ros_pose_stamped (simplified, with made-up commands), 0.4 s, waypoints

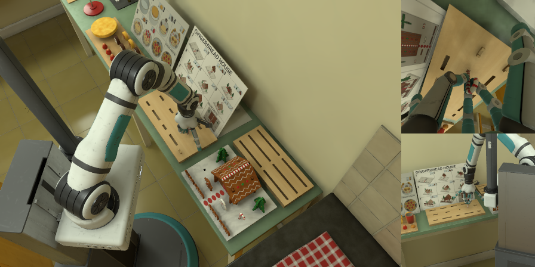R 262 468 67, -9 7 -99, -97 -25 7, 3, tips 0 -10 146, 106 -34 135, 6 8 147, -5 7 147, -106 -35 135. Base. Camera 463 -302 1370, -9 50 -86, 99 9 -6
pose: {position: {x: 0.2620, y: 0.4680, z: 0.0671}, orientation: {x: -0.787, y: 0.614, z: 0.055, w: 0.000}}
gripper: {position: 0.0031}
thumb: {thumb_x: 0.0000, thumb_y: -0.0097, thumb_z: 0.1463}
index: {index_x: 0.1063, index_y: -0.0345, index_z: 0.1346}
middle: {middle_x: 0.0060, middle_y: 0.0076, middle_z: 0.1468}
ring: {ring_x: -0.0055, ring_y: 0.0074, ring_z: 0.1470}
little: {little_x: -0.1062, little_y: -0.0346, little_z: 0.1348}
base: {forward: 0.0000, left: 0.0000, turn_left: 0.000}

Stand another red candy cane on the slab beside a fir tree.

pose: {position: {x: 0.2637, y: 0.4653, z: 0.1080}, orientation: {x: -0.772, y: 0.634, z: 0.054, w: -0.001}}
gripper: {position: 0.0000}
thumb: {thumb_x: 0.0000, thumb_y: 0.0000, thumb_z: 0.1407}
index: {index_x: 0.0960, index_y: -0.0312, index_z: 0.1417}
middle: {middle_x: 0.0011, middle_y: 0.0008, middle_z: 0.1418}
ring: {ring_x: -0.0008, ring_y: 0.0002, ring_z: 0.1422}
little: {little_x: -0.0974, little_y: -0.0315, little_z: 0.1411}
base: {forward: -0.0001, left: 0.0002, turn_left: 0.000}
